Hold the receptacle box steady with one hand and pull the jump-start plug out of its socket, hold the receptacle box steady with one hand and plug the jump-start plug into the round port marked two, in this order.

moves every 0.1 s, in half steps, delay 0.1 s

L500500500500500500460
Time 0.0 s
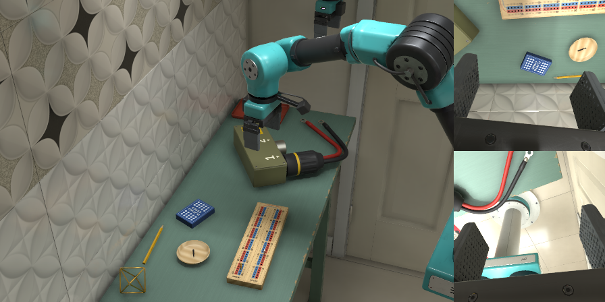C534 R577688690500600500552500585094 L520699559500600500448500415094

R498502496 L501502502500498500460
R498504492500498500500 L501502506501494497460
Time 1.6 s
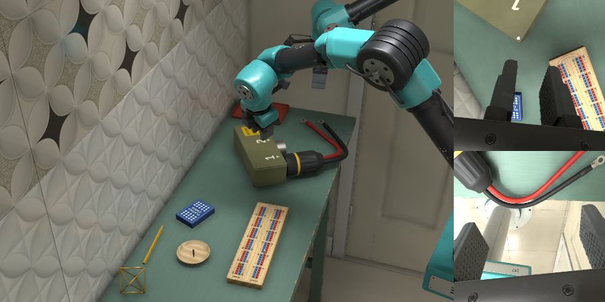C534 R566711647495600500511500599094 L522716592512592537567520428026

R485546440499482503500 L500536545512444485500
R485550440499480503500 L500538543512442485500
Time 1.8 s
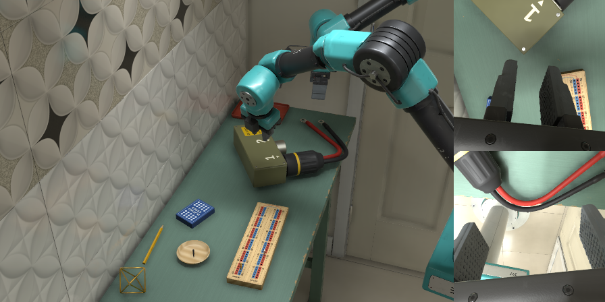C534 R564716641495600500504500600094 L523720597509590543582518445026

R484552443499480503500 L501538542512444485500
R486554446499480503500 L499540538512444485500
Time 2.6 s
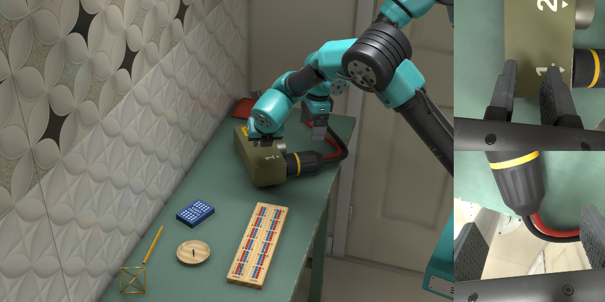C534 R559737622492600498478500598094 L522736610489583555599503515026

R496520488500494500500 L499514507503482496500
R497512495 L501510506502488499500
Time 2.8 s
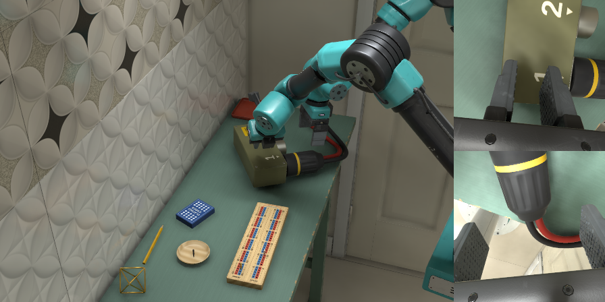C534 R559740620492600498476500597094 L522738611486582555597501523026

R498506496500498500500 L499506503502494499500
hold
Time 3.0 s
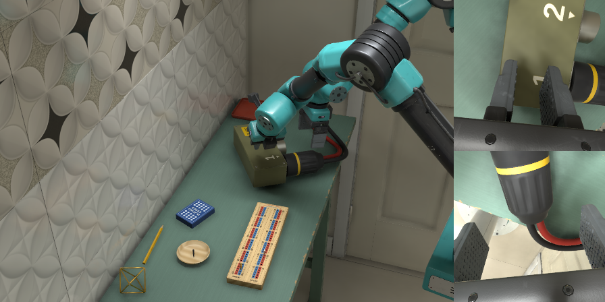C534 R558740620492600498475500597094 L522738612486582556597500525026

L500500500
hold
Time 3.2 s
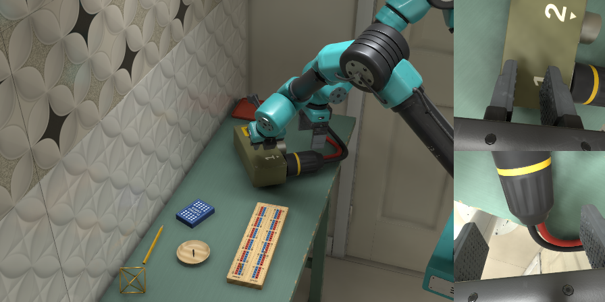C534 R558740620492600498475500597094 L522738612486582556597500525026

hold
R497508499 L502510499
R490520498 L506526499
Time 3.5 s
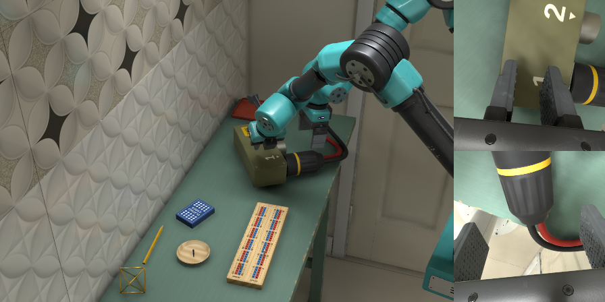C534 R558741620492600498475500597094 L522739612486582556597500525026

R482540496 L508536498500502500500
R478560493 L510536497
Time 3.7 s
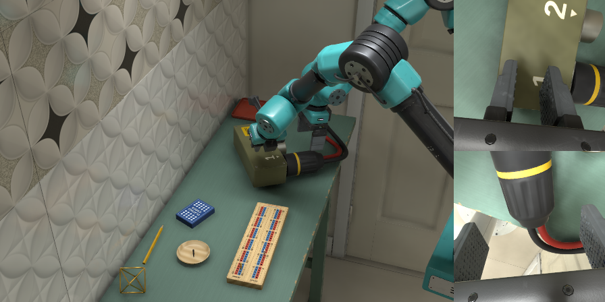C534 R556745619492600498475500597094 L523743611486582556597500524026

R480572492 L508532498
R486570494 L506520499
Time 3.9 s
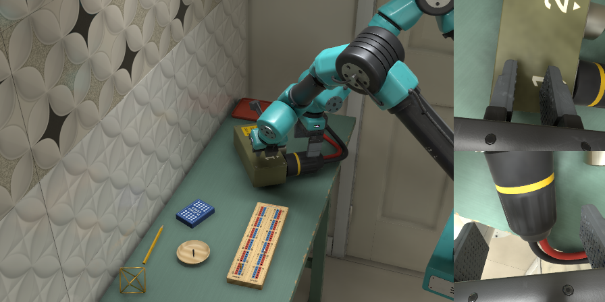C534 R554753619492600498475500597094 L524747611486582556597500524026

R489558497 L502514499
R493548499500500500460 L500516500
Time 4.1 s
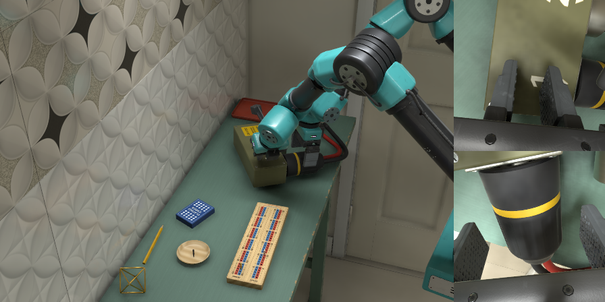C534 R553758618492600498475500597094 L525748611486582556597500524026

R496536500500502500460 L500520500
R500522500501500502460 L503526501
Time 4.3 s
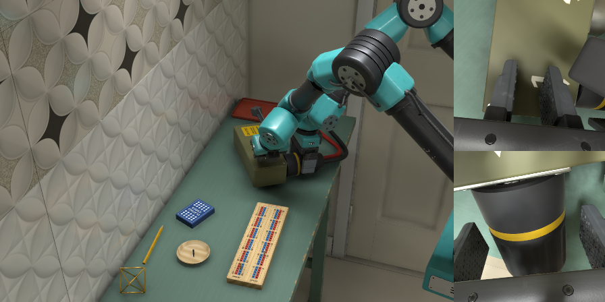C534 R552763618492600498475500597088 L524749611486582556597501524026

R500510500499500503460 L505528502
R500504500500500500460
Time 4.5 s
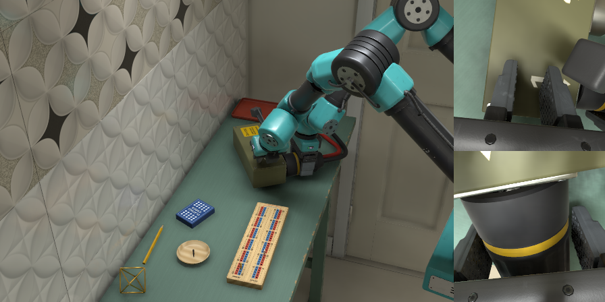C534 R552765618491600498475500597070 L524749611485581556597501524025

R498502501500500500490
R498502501500500500490
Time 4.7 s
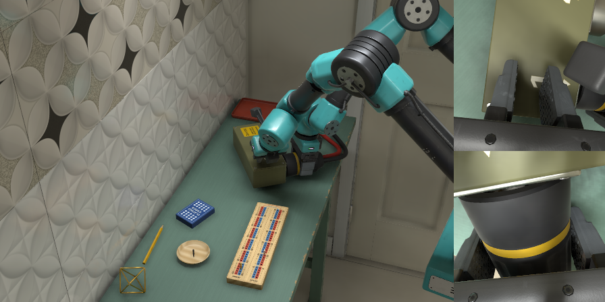C534 R552765618491600498475500597070 L524749611485581556597501524025

R498502501500500500490
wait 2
R508500503486500494500 L500530500
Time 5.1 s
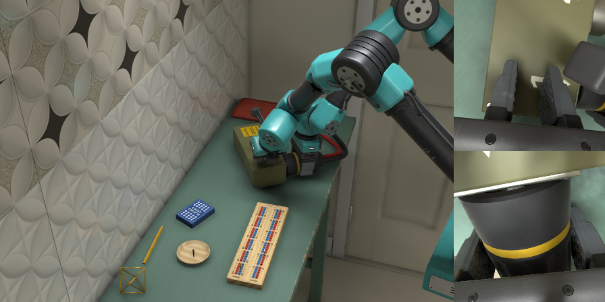C534 R552765618492600497475501597070 L524749611485581556597500524025

R519496502470500490500 L497532499
R521496502464502487500 L496534500
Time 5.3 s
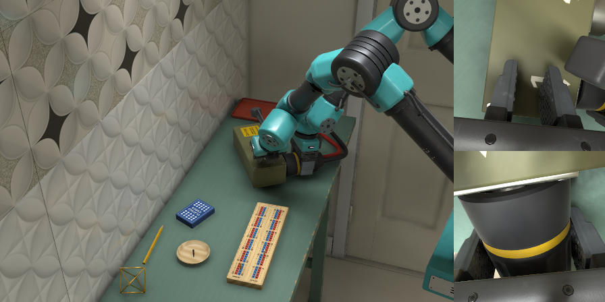C534 R553765617494599484475514596070 L524749611486581557597500524025

R523496502463502485500
R521496501460502484500
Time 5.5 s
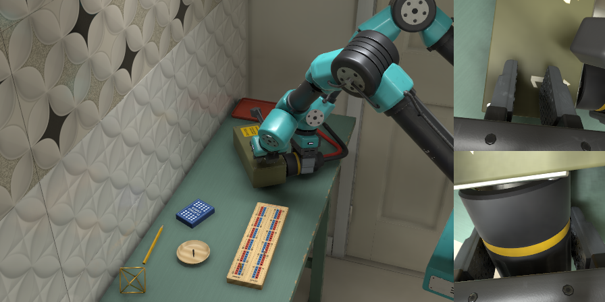C534 R553764617497597475476524594070 L524749611486581557597500524025

R521496501463502485500 L495534498
R518498504489500492500
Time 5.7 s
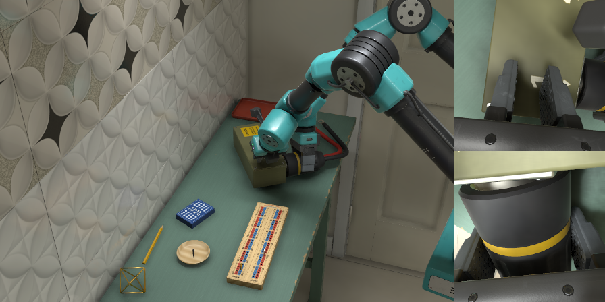C534 R554764617500592462477537590070 L524749611486581557597500524025

R518500509518500500500
R519500511534500505500
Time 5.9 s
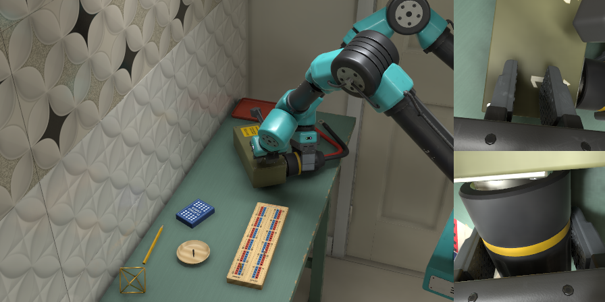C534 R554764617499595467477532592070 L524749611486581557597500524025

R519500511537500506500
R519498511536500504500
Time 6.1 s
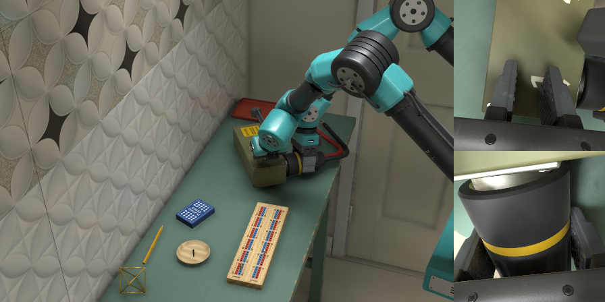C534 R554765618495598481476517596070 L524749611486581557597500524025

R519498511533498503500
R519498511533498503500
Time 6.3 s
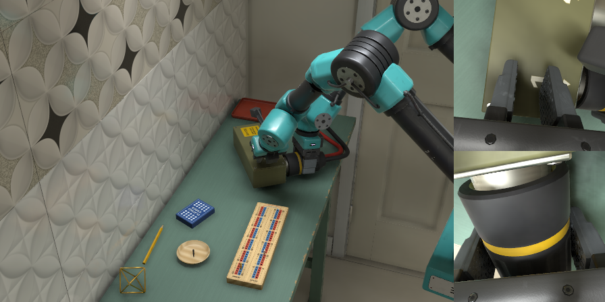C534 R554765618491600497476501597070 L524749611486581557597500524025

R519498511533500503500 L496534500
R521498510535500502500
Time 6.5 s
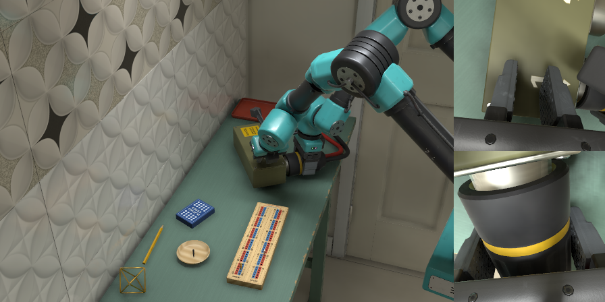C534 R554765619488599509476488596070 L524749611486581557597500524025

R522498511538498503500
R520498508523498502500
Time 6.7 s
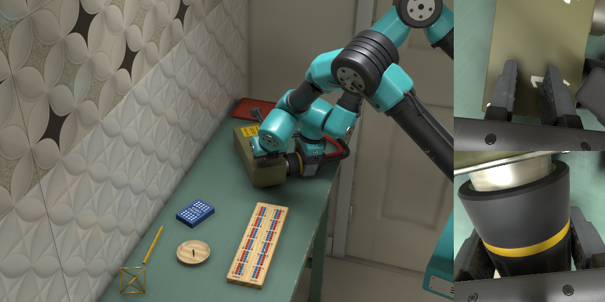C534 R555765620485597521477476594070 L524749611486581557597500524025

R521498505495500494500
R516496501474500489500
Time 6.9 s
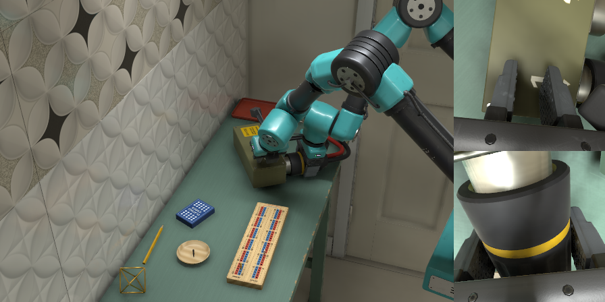C534 R556765620487598515476483596070 L524749611486581556597500524025

R511496499469500489500
R506496499470500490500
